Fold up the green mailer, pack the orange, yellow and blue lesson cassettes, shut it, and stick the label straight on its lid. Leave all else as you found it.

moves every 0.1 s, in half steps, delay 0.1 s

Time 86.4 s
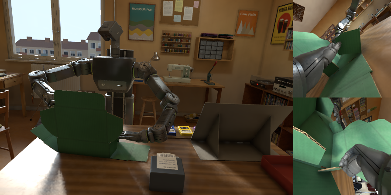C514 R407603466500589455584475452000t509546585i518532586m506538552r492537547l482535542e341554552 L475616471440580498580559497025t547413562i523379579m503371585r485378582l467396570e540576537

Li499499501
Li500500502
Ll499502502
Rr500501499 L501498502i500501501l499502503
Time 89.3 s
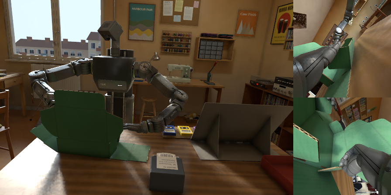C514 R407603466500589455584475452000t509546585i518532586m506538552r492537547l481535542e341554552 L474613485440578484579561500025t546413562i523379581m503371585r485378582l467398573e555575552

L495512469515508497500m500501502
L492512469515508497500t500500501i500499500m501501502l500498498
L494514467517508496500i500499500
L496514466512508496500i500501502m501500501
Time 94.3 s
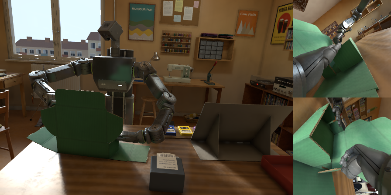C514 R407603466500589454584475452000t509540586i518542591m505537556r492535550l482534545e341554552 L472615471442580515581558508026t545414565i522380582m504371585r485378582l468394568e535574533

Rt503507495i503489491m500500501r500500501l501500501 Lt502501500l494508509
Rt504513492i503485488m500500498r500500498l500500498 Lt501500500l494509509
Rt504511493i504488490l500500498 Ll494510509
Rt504503500i502497499m500500497r500500498l500500498 Ll494509508
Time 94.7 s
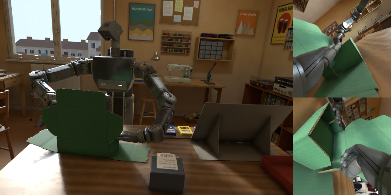C514 R407603466500589454584475452000t509540584i517538587m505537558r492534552l482534547e341554552 L472615471442580514581558507026t547414564i522380582m504371585r485378582l467395570e536574533

Rt502493505i502510508m500500498r500501498l500501498
Rt502492505m500500501r500500501l500500501 Lt499501501l495506505
Ri503509505m500500504r500500503l500500503
Rt502498501i503502501r500499504 Ll496505504
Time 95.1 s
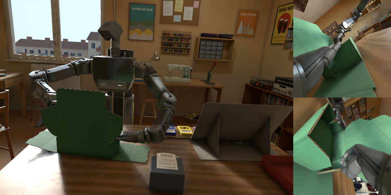C514 R407603466500589454584475452000t509540586i518540590m506537556r492535550l482534545e341554552 L472615471442580514581558508025t547413562i522380582m504371585r485378582l466399574e536574533

Rt503508495i502490492m500500501r500500501l501500501 Lt501501502
Rt505514491i502485488m500500498r500500498l500500498 Lt503502502l497504504
R501492504503498500500i504486489 L497520502t502502502
R497466510507496503500t504501500i503501501m500500497r500500498l500500498 Lt499501502l497504504
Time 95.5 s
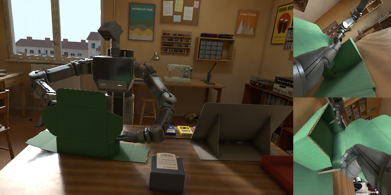C514 R407603466500589454584475452000t509541585i518536586m506537558r492534551l482534546e341554552 L472615471442580514581558508025t548413562i522380582m504371585r485378582l466398573e536574533

R490448517513492505500t502492505i501509507r500501498l500501498 Lt499501502l497503503
R477446523523486511500t502492504i502510506m500500501r500500501l501500501 Lt500502502
R469456529531480512500t501494503i502506503m500500504r500500503l501499503
R463464531535478514500t501498501i501501500m500500503 Lt501502502
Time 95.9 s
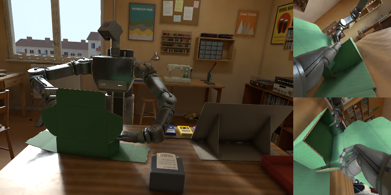C514 R405597468499592460587480454000t510538587i519542591m506537556r492535550l482534545e339548553 L472615471442580514581558508025t547413562i522380582m504371585r485378582l466397572e536575533

R464468533536476513500t501504498i500495497r500500501l500500501e499468496 Lt498501503l497504504
R464468533536476513500t503511494i500489493m500500499r500500499l500501499 Le478496483
R464468533536476513500t504516489i501486490m500500498r500500498l500500498 Lt497501503
R464468533538476515500t504513492i502489493m500500497r500500498l500500498 Lt501502502l497504504
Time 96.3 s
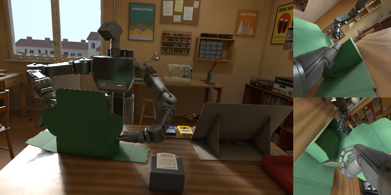C514 R398591475496598478593496463000t511538588i519541590m506537559r492534552l482533547e338542552 L472615471442580514581558508025t546413562i522380582m504371585r485378582l466397571e536574533

R470474526533480511500t503501500i502501501r500500498l500500498 Lt500501502
R482484516t502493504i501508505m500501498 Lt501501502
Rm500500502r499500501l500500501 Lt497500502
Rt502495503i501505503m500500504r500500503l500500503 Lt500501502
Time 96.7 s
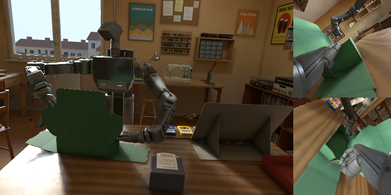C514 R392586480492600495596507474000t510540587i518539589m506537556r492534550l482534545e339539551 L472615471442580514581558508025t546413562i522380582m504371585r485378582l467396571e536574533

Rt502499500i501501500 Lt499501502
R503502500501500502500t502504498i502496498m500500501r500500501l500500501
Rt503511493i502490493m500500499r500500499l500500499
Rt502511493i501490493m500500498r500500498 Ll496505504
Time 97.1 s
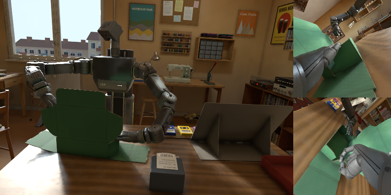C514 R392586480491600497597508475000t512537588i520542591m506537559r492534553l482533547e340538551 L472615471442580514581558508025t545413563i522380582m504371585r485378582l467396571e536574533

Rt502507497i501496499m500499501r500500499
Rt501492511i501514515m499501518r500497508l501498503 Lt498500502
Rt498468518i501537519m498516538r499505535l502498522 Lt500501502
Rt498453515i502545512m498544543r497535550l499515541 Lt499501502l497503503
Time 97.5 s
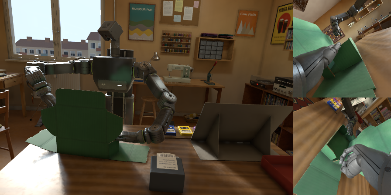C514 R392586480491600497596508475000t510541589i520541593m506535562r492533553l482533547e340538551 L472615471442580514581557508025t544412563i522380582m504371585r485378582l466397571e536574533

Rt500459506i501534501m499551529r498556540l494546538 Lt498501502
Rt502474498i500519496r499551517l491553520
Rt503488498i498508497l495539501 Lt500501502
Rm500506499r500511498l499517495
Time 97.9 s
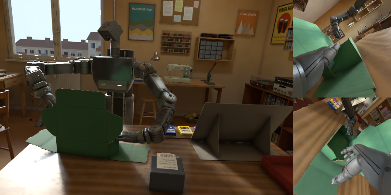C514 R392586480491600497596508475079t509494604i521586605m504583606r490580604l478569592e340538551 L472615471442580514581557508024t543412563i522380582m504371585r485378582l466397571e536574533

Ri498501500l501508496
Rt501500500i499498501r500502500 Lt499501501
Ri499499501
hold
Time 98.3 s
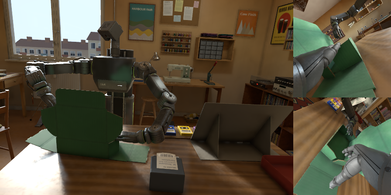C514 R392586480491600497596508475081t512489603i519589604m504589605r490590602l476588586e340538551 L472615471442580514581557508024t543412562i522380582m504371585r485378582l466397571e536574533

R499508498t501509502i499494501m500496500r500496500l500498501 Lt501501502l497504504
R487528502t501514502i499487501m500490500r500491500l500493504 Lt503502501l497504505
R475552503t501516501i500487500m500487500r500488500l500492504 Lt502501502
R473568504t500506500i500491500m500487500r500488500l500493503
